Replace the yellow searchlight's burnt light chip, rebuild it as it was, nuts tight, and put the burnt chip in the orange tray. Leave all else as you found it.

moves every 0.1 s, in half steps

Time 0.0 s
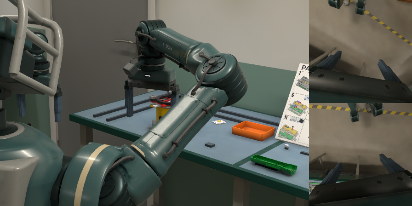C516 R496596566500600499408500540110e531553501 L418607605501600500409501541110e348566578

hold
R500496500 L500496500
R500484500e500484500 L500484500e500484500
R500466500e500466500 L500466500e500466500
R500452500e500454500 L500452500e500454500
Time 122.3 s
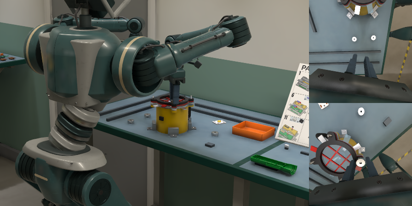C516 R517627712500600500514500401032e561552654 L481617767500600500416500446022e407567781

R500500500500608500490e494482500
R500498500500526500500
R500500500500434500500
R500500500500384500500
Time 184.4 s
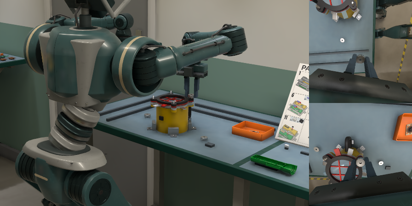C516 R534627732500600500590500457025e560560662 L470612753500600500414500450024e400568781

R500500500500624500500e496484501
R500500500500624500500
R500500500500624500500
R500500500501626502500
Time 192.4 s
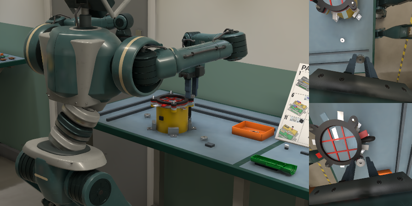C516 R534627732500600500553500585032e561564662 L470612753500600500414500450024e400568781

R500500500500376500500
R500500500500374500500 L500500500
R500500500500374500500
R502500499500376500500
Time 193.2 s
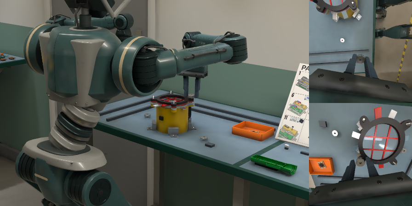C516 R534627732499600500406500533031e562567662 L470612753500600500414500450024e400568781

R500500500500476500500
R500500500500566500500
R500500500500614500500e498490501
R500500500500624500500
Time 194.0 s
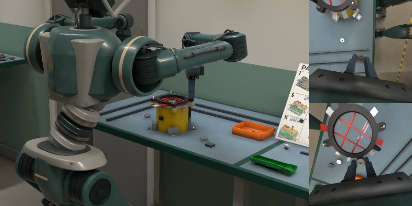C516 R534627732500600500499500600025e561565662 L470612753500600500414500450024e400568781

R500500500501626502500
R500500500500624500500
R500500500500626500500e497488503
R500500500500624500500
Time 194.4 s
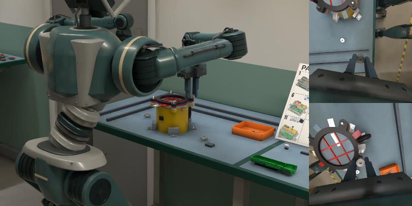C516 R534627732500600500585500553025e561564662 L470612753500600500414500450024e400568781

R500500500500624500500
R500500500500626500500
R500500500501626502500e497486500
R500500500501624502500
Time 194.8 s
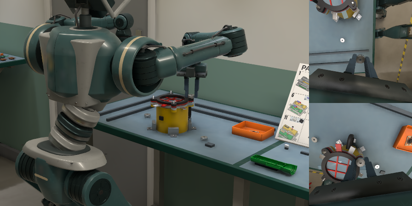C516 R534627732500600500594500467025e561561662 L470612753500600500414500450024e400568781

R500500500500622500500
R499500498500624500500
R499500498500626500500
R500500500501626502500e496484501
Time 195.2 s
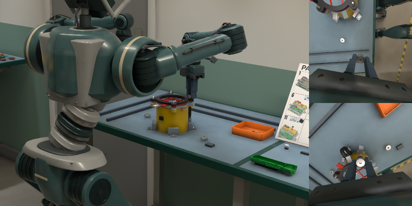C516 R534627732501600500533500406025e560559662 L470612753500600500414500450024e400568781

R500500500501624502500
R498500501501624502500
R498500501498624501500
R498500501500616500500
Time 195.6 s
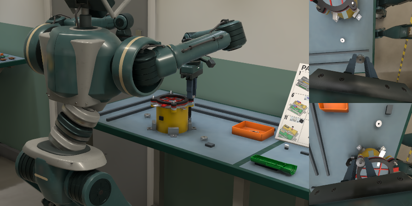C516 R534627732500600500447500415025e559556662 L470612753500600500414500450024e400568781

R498500501500574500500
R498500501501528502500
hold
hold
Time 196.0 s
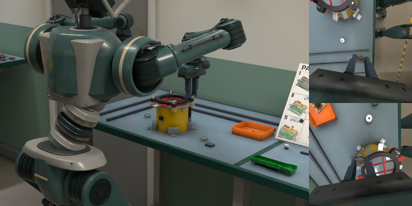C516 R534627732500600500430500429025e559555662 L470612753500600500414500450024e400568781

R500500500500450500507e500500500
R500500500500400500500
R500500500500378500500
R500500500500376500500
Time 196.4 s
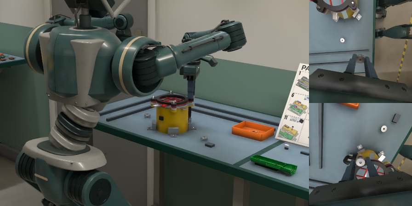C516 R534627732500600500490500401032e559557662 L470612753500600500414500450024e400568781

R502500499499376498500
R500500500502376499500
R500500500500376500500e503508497
R502500499500376500500
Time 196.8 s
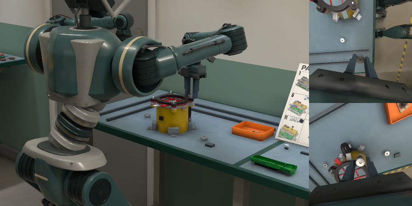C516 R534627732500600500571500430032e560560662 L470612753500600500414500450024e400568781

R500500500500376500500
R500500500502376499500
R500500500500376497500
R500500500499376498500
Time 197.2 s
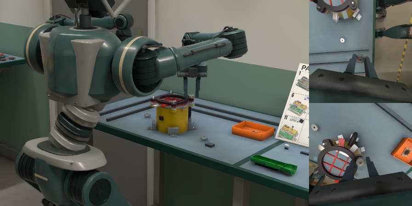C516 R534627732500600500599500513032e561562662 L470612753500600500414500450024e400568781

R500500500500376500500e500504503
R500500500500376500500
R500500500500374500500
R500502500500376500500
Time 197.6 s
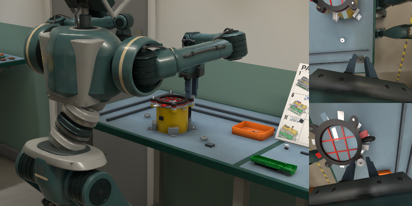C516 R534627732500600500561500579032e561564662 L470612753500600500414500450024e400568781

R500500500500378500500
R500500500499376498500
R500500500499376498500e500502500
R500500500500376500500
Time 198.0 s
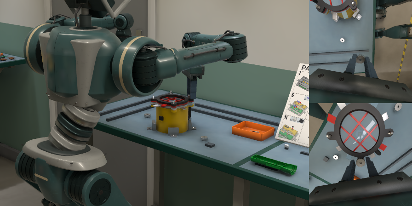C516 R534627732500600500466500594032e561566662 L470612753500600500414500450024e400568781

R500498500500376500500
R500500500500376500500
R500500500500376500500
R502502499499394498468
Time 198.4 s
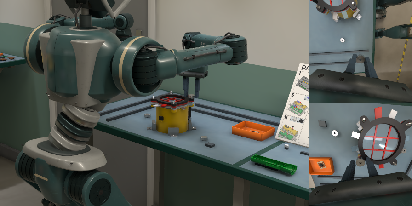C516 R534627732500600500406500533032e562568662 L470612753500600500414500450024e400568781

R500500500499476498500e498492501
R500500500500564500500
R500500500500614500500
R500500500500624500500
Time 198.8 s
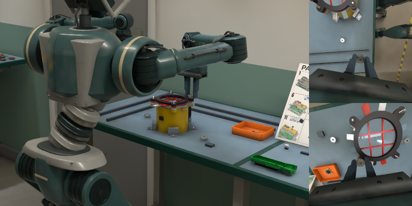C516 R534627732500600500429500571024e562567662 L470612753500600500414500450024e400568781

R500500500501626502500
R500500500501624502500
R500500500501624502500e499486498
R500500500500624500500
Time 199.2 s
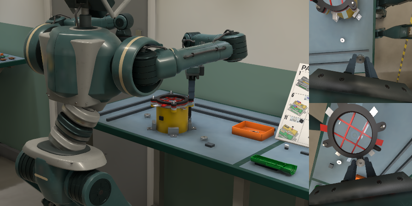C516 R534627732500600500512501599024e561565662 L470612753500600500414500450024e400568781

R500500500500624500500
R500500500500622500500
R500500500500622500500
R500500500500624500500
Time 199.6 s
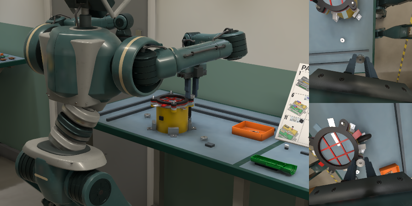C516 R534627732500600500584500553024e561564662 L470612753500600500414500450024e400568781

R500498500500626500500e497484500
R500498500500624500500
R500498500500624500500
R500498500500626500500
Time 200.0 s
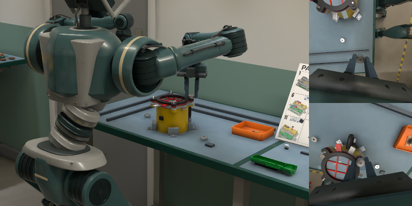C516 R534627732500600500594500467024e561562662 L470612753500600500414500450024e400568781

R499498498500624500500
R499498498500624500500
R500498500500624500500e496482501
R498498501500624500500
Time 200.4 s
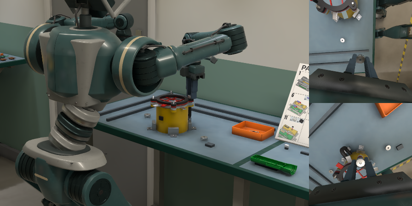C516 R534627732500600500544500410024e560559662 L470612753500600500414500450024e400568781

R498498501500626500500
R498498501500620500500
R500498503500592500500
R501498502502562499500
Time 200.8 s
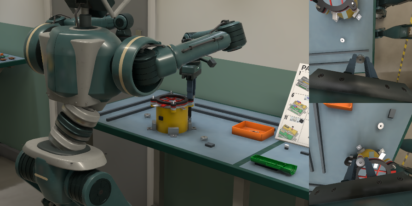C516 R534627732500600499462499407024e559557662 L470612753500600500414500450024e400568781

R501498502502548499500
R500500500500492500500
hold
hold
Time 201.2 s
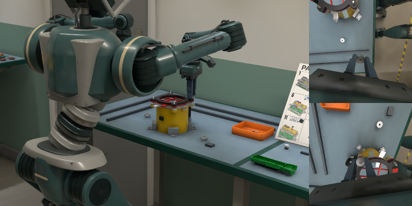C516 R534627732500600500461500408024e559557662 L470612753500600500414500450024e400568781

hold
hold
R499500498500498500510
R499500498500498500508
hold
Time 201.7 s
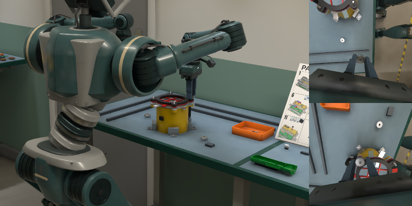C516 R534627732500600500461500408032e559557662 L470612753500600500414500450024e400568781

hold
hold
R500494500
R500486500
R500472500
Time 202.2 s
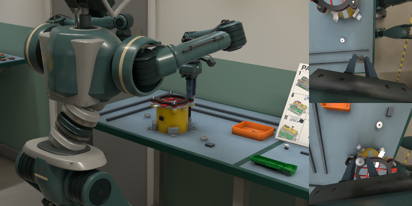C516 R534626732500600500462500408032e559556662 L470612753500600500414500450024e400568781

R500466497500500500506
R507476481500502500500
R513492460500504500500 L503500497
R520500434500506500500 L520502483
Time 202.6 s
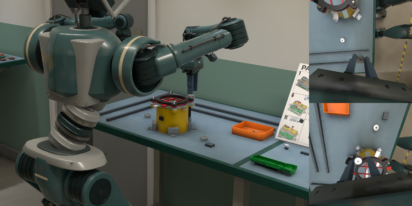C516 R534621729500600500461500408038e561554658 L470612753500600500414500450024e401568781

R526500416500508500500 L541504468
R530504402498510501500 L564504449500498500500
R531514401498508501500e519508401 L581506435
R527540414500508500500 L589508428500498500500
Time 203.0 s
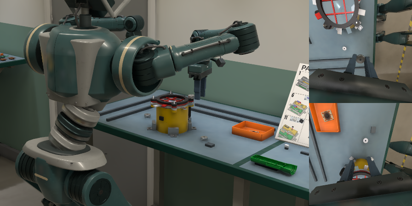C516 R541622709500600500455500411038e566555638 L482613743500600500414500449024e417567780

R519570435 L586506431502498499500
R510594463 L569506445
R504602486 L549504465499498498500
R500596500 L524502482
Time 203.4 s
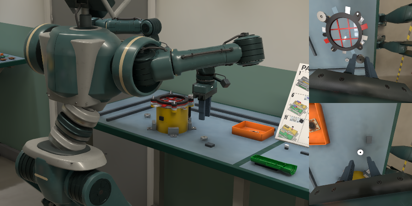C516 R544640699500600500453500412038e568564631 L497614731500600500415500448024e435567774

R498582501e504528520
R500562500e501518520
R500544500
R500522500
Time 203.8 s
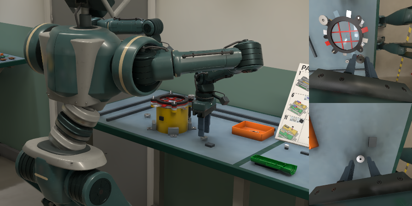C516 R544654700500600500453500412038e568568635 L498614731500600500415500447024e436567773

R502508499500502500500
hold
hold
hold
R500512500 L505512496
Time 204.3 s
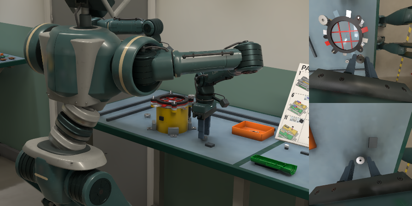C516 R544655700500600500452500412038e568569635 L498614731500600500415500448024e436567773

R500522500 L506524492
R500518500 L506532492
L503530497e506508498
R500500500 L500526500
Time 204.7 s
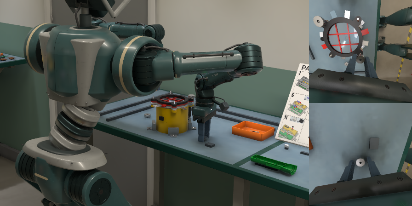C516 R544658700500600500452500412038e569570636 L499620729500600500415500447024e438569773

L500518500
L500512500
hold
hold
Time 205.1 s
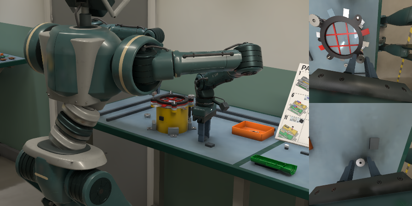C516 R544658700500600500452500412038e569570636 L499622729500600500415500447024e437570773

hold
L500500500
L500504500
L500508500
L500510500
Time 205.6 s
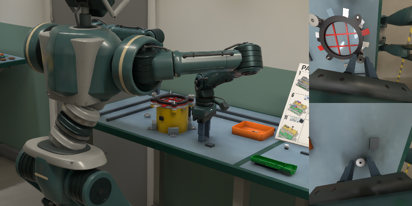C516 R544658700500600500452500412038e569570636 L499623729500600500415500447024e437571773

L500510500
L500510500
L500508500
hold
hold
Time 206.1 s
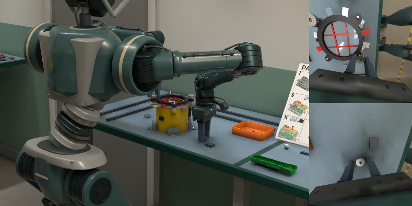C516 R544658699500600500452500412038e569570636 L499625729500600500415500447024e437572773

L500502500500548500507
L498502501500596500500
L498500501500618500500
L498500501500620500500e502502499
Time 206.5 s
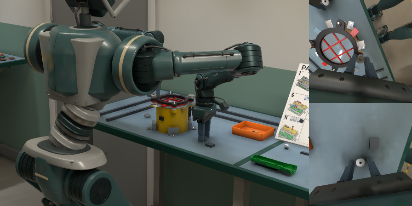C516 R544658699500600500452500412038e569570636 L499625730500600500400500500025e437573773

L500500500501618502500
L500500500501620502500
L500500500500620500500
L500500500498620501500
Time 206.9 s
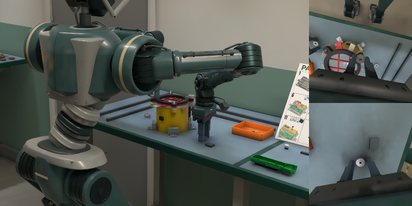C516 R544658700500600500452500412038e569570636 L499625730501600500434500575024e437573773

L500500500500618503500e500498500
L500500500501620502500
L500500500500620500500
L500500500500618500500
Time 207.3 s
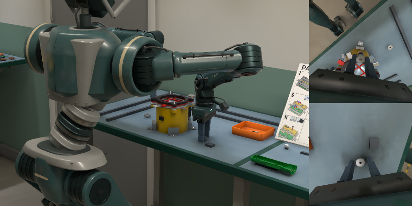C516 R544658699500600500452500412038e569570636 L499625730500600500504500600024e437574773

L500500500501620502500
L500500500501620502500e498500501
L501500502500620500500
L501500502500620500500
